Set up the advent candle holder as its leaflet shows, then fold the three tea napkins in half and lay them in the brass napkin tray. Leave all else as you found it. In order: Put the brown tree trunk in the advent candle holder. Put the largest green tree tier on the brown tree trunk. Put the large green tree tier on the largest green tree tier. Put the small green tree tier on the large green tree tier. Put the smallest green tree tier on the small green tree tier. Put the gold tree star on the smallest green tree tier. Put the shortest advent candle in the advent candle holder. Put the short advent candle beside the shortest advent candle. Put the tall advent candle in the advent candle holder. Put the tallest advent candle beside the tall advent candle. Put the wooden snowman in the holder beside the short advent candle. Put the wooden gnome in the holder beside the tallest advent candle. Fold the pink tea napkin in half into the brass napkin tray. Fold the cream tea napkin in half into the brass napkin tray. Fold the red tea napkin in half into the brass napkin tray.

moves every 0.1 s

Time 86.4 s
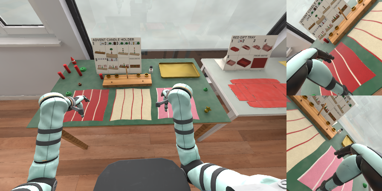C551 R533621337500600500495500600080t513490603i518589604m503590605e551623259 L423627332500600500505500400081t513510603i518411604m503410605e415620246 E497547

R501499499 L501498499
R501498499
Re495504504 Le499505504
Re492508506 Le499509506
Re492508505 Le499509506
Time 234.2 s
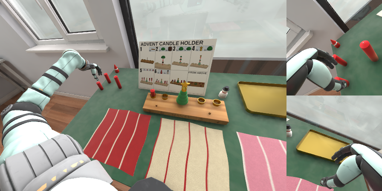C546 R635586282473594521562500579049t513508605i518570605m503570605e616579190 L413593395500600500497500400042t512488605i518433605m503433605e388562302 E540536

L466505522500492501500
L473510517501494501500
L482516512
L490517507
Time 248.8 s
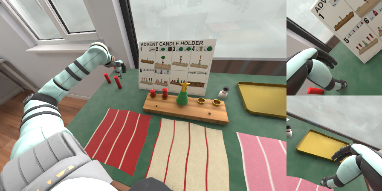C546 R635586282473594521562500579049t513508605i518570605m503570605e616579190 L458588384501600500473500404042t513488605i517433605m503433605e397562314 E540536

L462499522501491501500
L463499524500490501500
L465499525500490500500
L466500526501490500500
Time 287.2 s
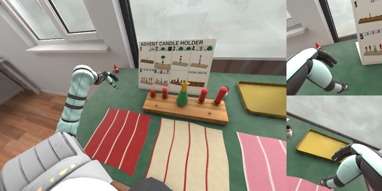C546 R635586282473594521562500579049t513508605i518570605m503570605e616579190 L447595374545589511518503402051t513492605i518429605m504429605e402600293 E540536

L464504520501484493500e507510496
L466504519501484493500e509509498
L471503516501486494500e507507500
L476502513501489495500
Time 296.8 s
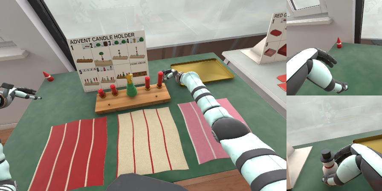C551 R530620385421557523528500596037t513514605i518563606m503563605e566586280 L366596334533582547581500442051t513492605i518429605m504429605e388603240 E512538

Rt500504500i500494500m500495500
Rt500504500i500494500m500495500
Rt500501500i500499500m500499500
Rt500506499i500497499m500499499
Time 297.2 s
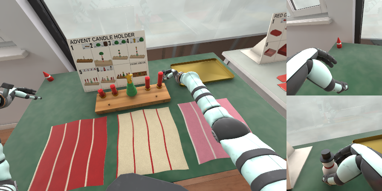C551 R530620385421557523528500596032t513515605i518559606m503560606e566586280 L366596334533582547581500442051t513492605i518429605m504429605e388603240 E512538

Rt501512498i500494498m500498499
Rt501515497i499491498m500496499
hold
Rt501515497i499491498m500494499
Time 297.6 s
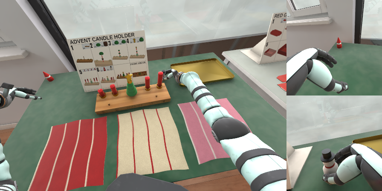C551 R530620385421557523528500596030t513517604i517559605m503560605e566586280 L366596334533582547581500442051t513492605i518429605m504429605e388603240 E512538

hold
Ri500490498
hold
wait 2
Re504494502
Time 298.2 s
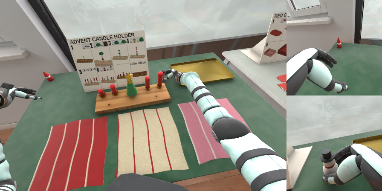C551 R530620385421557523528500596030t513516605i518559606m503560605e566586280 L366596334533582547581500442051t513492605i518429605m504429605e388603240 E512538

Re508491503
Re508491504
Re507492504
Re506491504
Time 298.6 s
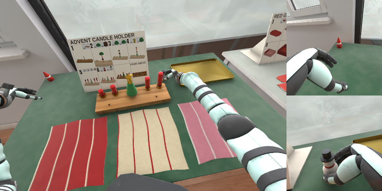C551 R530620386422557524529500596030t513516605i518558606m503559605e571583281 L366596334533582547581500442051t513492605i518429605m504429605e388603241 E512538

hold
hold
hold
R500496497
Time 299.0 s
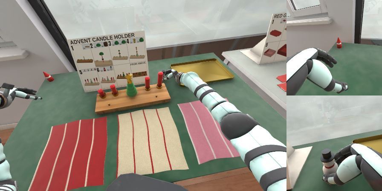C551 R530620386421557523528500596030t513516605i518558606m503559605e572582282 L366596334533582547581500442051t513492605i518429605m504429605e388603241 E512538

R501494497e504496501
R503491497
R504486497
R506479496
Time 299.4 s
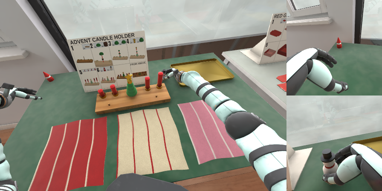C551 R531618385422557523529500596030t513516605i518558606m503559605e575580281 L366596334533582547581500442051t513492605i518429605m504429605e388603241 E512538

R509472494
R514467488t500515497
R518466481
R522474472
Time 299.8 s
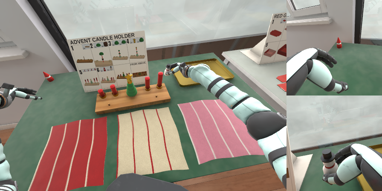C551 R536606382422558524529500596030t513516605i518558606m503559606e590576278 L366596334533582547581500442051t513492605i518429605m504429605e388603240 E512538

R525482466
R524486463
R522488461
R516490459499499501500
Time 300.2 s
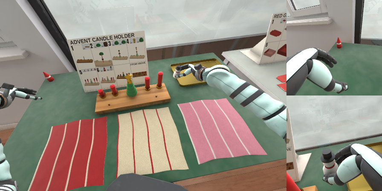C551 R547599366422558524529499596030t512516605i518558606m503560606e608576266 L366596334533582547581500442051t513492605i518429605m504429605e388603241 E512538

R509491457
R498493456
R489495456
R482497459
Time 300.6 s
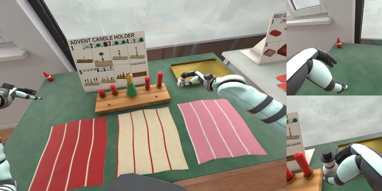C551 R547596347422557524529500596030t512516605i518558606m503560606e618578254 L366596334533582547581500442051t513492605i518429605m504429605e388603241 E512538

R476498461
R472499465
R469499468
R465499472500500500500
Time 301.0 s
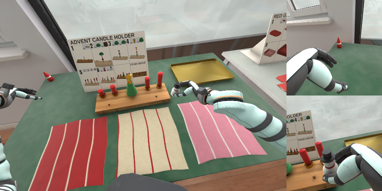C551 R537596333422557524529500596030t512516605i518558606m503560606e616586249 L366596334533582547581500442051t513492605i518429605m504429605e388603241 E512538

R462499477500501500500
R460500482500502500500e473522513
R458499486e468521516
R457499489500502500500e463520517
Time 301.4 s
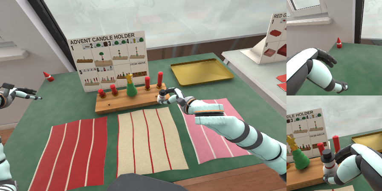C551 R517596324422557525531500595030t512516605i518558606m503560606e604596254 L366596334533582547581500442051t513492605i518429605m504429605e388603241 E512538

R457499490e460518516
R457499491500502501500e458516514
R457499491500502501500e457514513
R457499491500502500500e456511511
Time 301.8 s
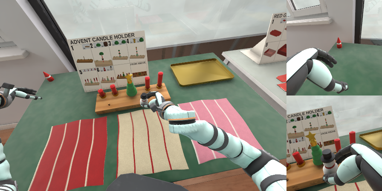C551 R497596320423557528534501594030t512516605i518558606m503560606e586603261 L366596334533582547581500442051t513492605i518429605m504429605e388603241 E512538

R457500492500502500500e455508508
R457500494501502500500e456505507
R457501497501502500500e457501507
R458503502500502500500e460497508
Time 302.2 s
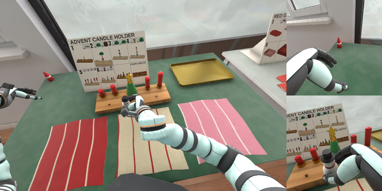C551 R478597319424557531538500593030t512516605i518558606m503560606e566606264 L366596334533582547581500442051t513492605i518429605m504429605e388603241 E512538

R459504508e464492509
R461506514e468487511
R465507518e474480517
R471507518e482473522
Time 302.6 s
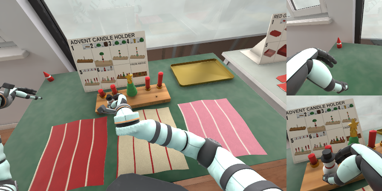C551 R460601325424557531539500592030t512516605i518558606m503560606e552600270 L366596334533582547581500442051t513492605i518429605m504429605e388603241 E512538

R478508516e488472521
R487508512e493476516
R495508507e498483511
R500505503e500491507
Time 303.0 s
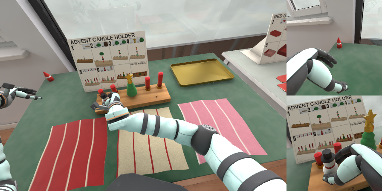C551 R452605330424557531538500592030t512516605i518558606m503560606e548590277 L367596334533582547581500442051t513492605i518429605m504429605e388603241 E512538

hold
hold
hold
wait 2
R501498500
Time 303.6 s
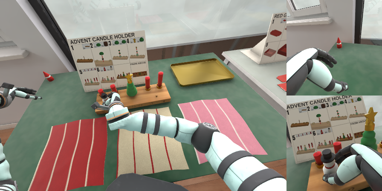C551 R452606330424557531538500592030t512516605i518558606m503560606e548589277 L366596334533582547581500442051t513492605i518429605m504429605e388603241 E512538

R501499500
R501499500
hold
hold
hold
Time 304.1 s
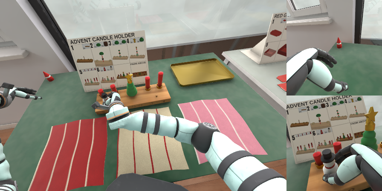C551 R452606331424557531538500592030t512516605i518558606m503560606e548589277 L366596334533582547581500442051t513492605i518429605m504429605e388603241 E512538

R501499499500500498500e498495503
R501500500499500497500e498491505
R501502500e499491505
R501502499e500493504
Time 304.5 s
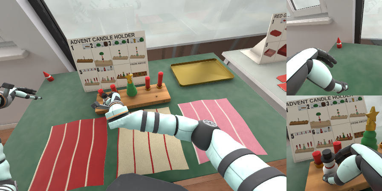C551 R452607331426560531538500592030t512516605i518558606m503560606e548587279 L366596334533582547581500442051t513492605i518429605m504429605e388603241 E512538

R501502499e500494504
R500502499e499494503
R500501499e499496502
R501501498
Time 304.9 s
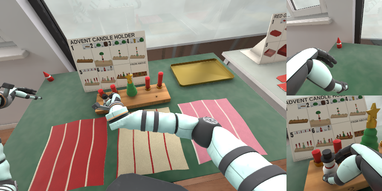C551 R452609331426559531538500592030t512516605i518558606m503560606e548585280 L366596334533582547581500442051t513492605i518429605m504429605e388603241 E512538

R502501499
R501501499
R501501499t502514497i499491498m501494498
R501501499
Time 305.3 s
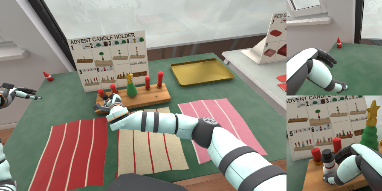C551 R452610331426560531538500592030t512516605i518558606m503560606e548585280 L366596334533582547581500442051t513492605i518429605m504429605e388603241 E512538

R501502499
R500502499
R500501499
R501501498
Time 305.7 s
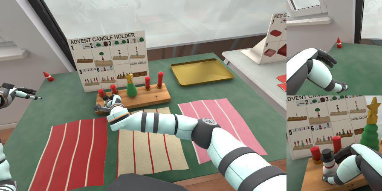C551 R452611331426560531538500592030t513516605i517558606m504559605e548586279 L366596334533582547581500442051t513492605i518429605m504429605e388603241 E512538

hold
hold
hold
R500499499
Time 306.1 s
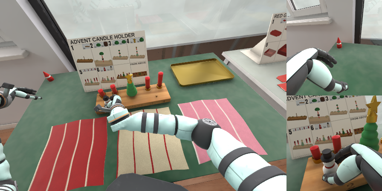C551 R453612331426560531538500592030t513516605i517558606m504559605e548586279 L366596334533582547581500442051t513492605i518429605m504429605e388603241 E512538

R500500499
R501500499t500515497
R501500499
R501501499
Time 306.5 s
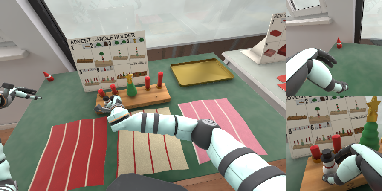C551 R452612331426559531538500592030t513516605i517558606m504559605e548586279 L366596334533582547581500442051t513492605i518429605m504429605e388603241 E512538

R501501499
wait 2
R501500499
R501499499t499511498i500493498m500496498
Rt500504500i500498500m500499500
Rt500499500i500501500m500501500
Rt500499500i500502500m500501500
Rt500498500i500502500m500502500
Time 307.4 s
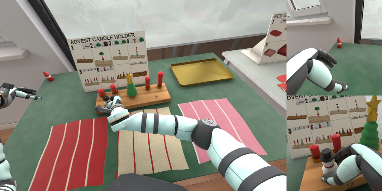C551 R453613331426560531538500592033t514514605i518560606m504561605e548587279 L366596334533582547581500442051t513492605i518429605m504429605e388603241 E512538

R500498499t500498500i500502500m500503500
Rt500495500i500507500m500506500
Rt500491500i500512500m500511500
Rt499493500
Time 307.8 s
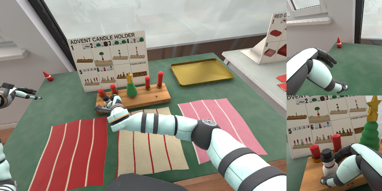C551 R452613331426560531538500592048t513508605i518569606m504569605e548587279 L366596334533582547581500442051t513492605i518429605m504429605e388603241 E512538

hold
hold
hold
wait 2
R507496496
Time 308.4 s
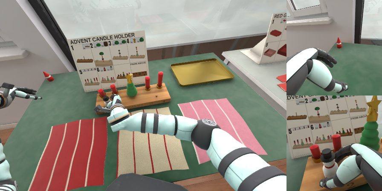C551 R452613331426560531538500592054t513505605i518573606m504572605e548587279 L366596334533582547581500442051t513492605i518429605m504429605e388603241 E512538

R513492494t500501500e511511495
R519489492
R525487490
R533485489500500499500e531503500
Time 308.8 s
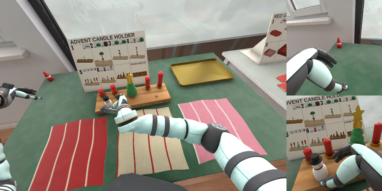C551 R462608327426560531538500592054t513506605i518573606m504572605e556591277 L366596334533582547581500442051t513492605i518429605m504429605e388603241 E512538

R539483489500499498500e537499500
R542483490499498497500e537504495
R543484491498498496500e535507491
R544485492498498496500e536500493
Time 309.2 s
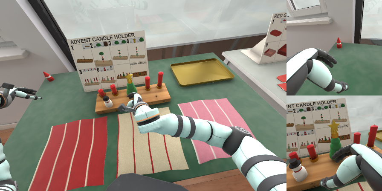C551 R481601323428564528536500593054t513506605i518573606m504572605e572593275 L366596334533582547581500442051t513492605i518429605m504429605e388603241 E512538

R544485493499498496500e538492495
R544486494499498496500e539488494
R544486495498498495500e539485493
R545487496498498495500e540482491
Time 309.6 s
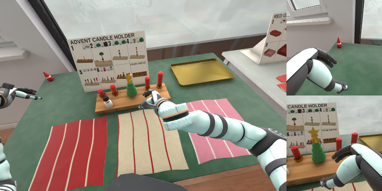C551 R498597321431568525534500594054t513506605i518573606m504573605e590589272 L366596334533582547581500442051t513492605i518429605m504429605e388603241 E512538

R545489496498498495500e540480489
R545491497498499494500e538478487
R545491498498499493500
R546492499497499492500
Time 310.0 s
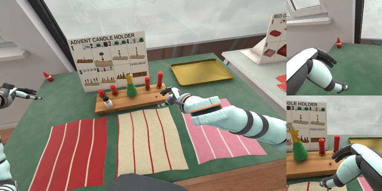C551 R521593320438576521531499595054t513506605i518573606m504573605e607580266 L366596334533582547581500442051t513492605i518429605m504429605e388603241 E512538

R546494500497499492500
R545495501498499492500
R545495500498500493500
R546495500498500493500
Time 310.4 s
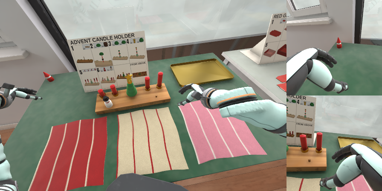C551 R541591320447583517530499595054t513506605i518573606m504573605e620569256 L366596334533582547581500442051t513492605i518429605m504429605e388603241 E512538

R546495501498499492500
R545495501497499492500
R545495501497500493500
R545496501498500493500
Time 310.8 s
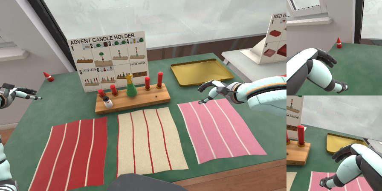C551 R561590321457589514529500596054t513506605i518573606m504573605e629559244 L366596334533582547581500442051t513492605i518429605m504429605e388603241 E512538

R545496501498500492500
R545495500498499492500
R545495500498499493500
R545496501498500493500
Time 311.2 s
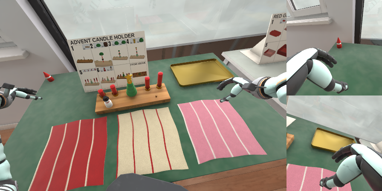C551 R582589321467594510528499596054t513506605i518573606m504573605e633551234 L366596334533582547581500442051t513492605i518429605m504429605e388603241 E512538

R545496501498500492500
R545496500498500492500
R543496500498499493500
R538496501498499494500
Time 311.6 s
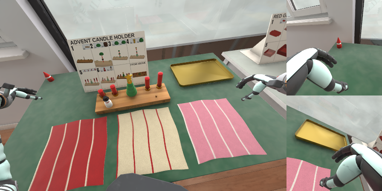C551 R602588322477597507527500596054t513506605i518573606m504573605e634545228 L366596334533582547581500442051t513492605i518429605m504429605e388603241 E512538

R532496500498500494500
R524497500499500495500
R516498500499500497500
R508498499
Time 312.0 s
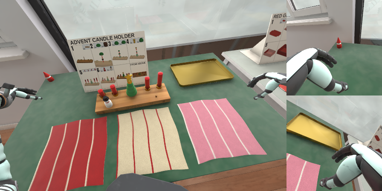C551 R611587322482598504527500596054t513506605i518573606m504573605e634544226 L366596334533582547581500442051t513492605i518429605m504429605e388603241 E512538

hold
hold
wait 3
R499499499
hold
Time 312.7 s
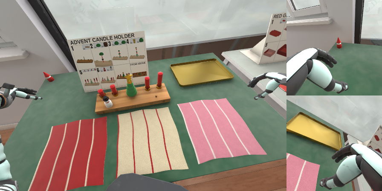C551 R611587322483598505527500596054t513506605i518573606m504573605e634544226 L366596334533582547581500442051t513492605i518429605m504429605e388603241 E512538

hold
hold
B499503498
B494513490
B488526481
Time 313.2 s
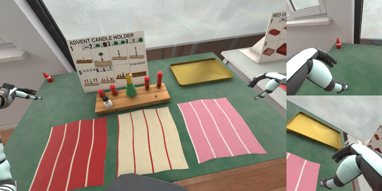C551 R611588322482598504527501596054t513506605i518573606m504573605e633544225 L365595334533582547581501442051t513492605i518429605m504429605e386603240 E512538

R495495497501500499500 B483538473
B480547466
B478551463
R499499501 B478550463
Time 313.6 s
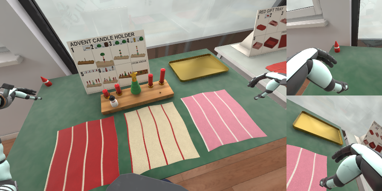C551 R611587322483598505527499596054t513506605i518573606m504573605e635544226 L366596334533582547581500442051t513492605i518429605m504429605e388603241 E512538

B480546466
B484538472
B488527481
B494514490
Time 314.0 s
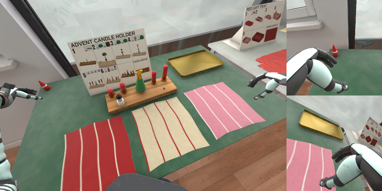C551 R612587322483598505527499596054t513506605i518573606m504573605e636544226 L367597335534582547581500442051t513492605i518429605m504429605e389603242 E512538

hold
hold
hold
hold
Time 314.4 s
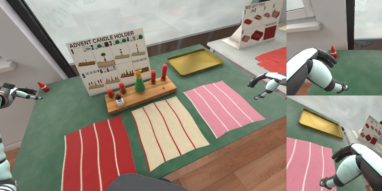C551 R611588322483598505527500596054t513506605i518573606m504573605e634544226 L366596334533582547581501442051t513492605i518429605m504429605e387603241 E512538

hold
hold
hold
hold
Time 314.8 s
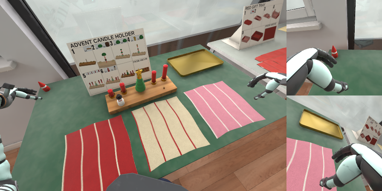C551 R611587322483598505527500596054t513506605i518573606m504573605e635544226 L366596334533582547581500442051t513492605i518429605m504429605e388603241 E512538

hold
hold
E512498
E537493
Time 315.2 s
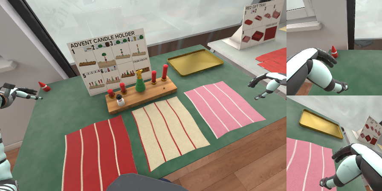C551 R612587321483598505528500596054t513506605i518573606m504573605e634544224 L367596336534582546581500441051t513492605i518429605m504429605e388603242 E513538

E566489
E583486
E578487
E553491
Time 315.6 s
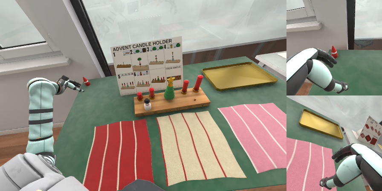C546 R634589283485598510555500583054t513506605i518573606m504573605e627545185 L405598371546582534559500419051t513492605i518429605m504429605e396605275 E530535

hold
hold
hold
hold
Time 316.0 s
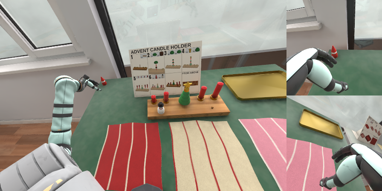C544 R638589271486598511563500578054t513506605i518573606m504573605e622546173 L418598379549582530552500414051t513492605i518429605m504429605e401605285 E536534

hold
hold
L496500503500498500500
L493502508501496499500t500501500i500499500m500499500
L490503513501495499500
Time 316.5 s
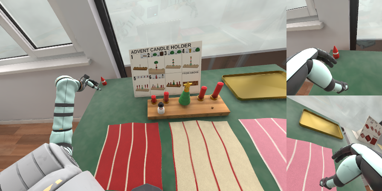C544 R639589271486598511563500578054t513506605i518573606m504573605e622546173 L416599382549581532555500416051t513493605i518429605m504429605e402605286 E536534

L486504517501493499500
L482506521502491499500
L479508525502489499500
L478508527502488499500
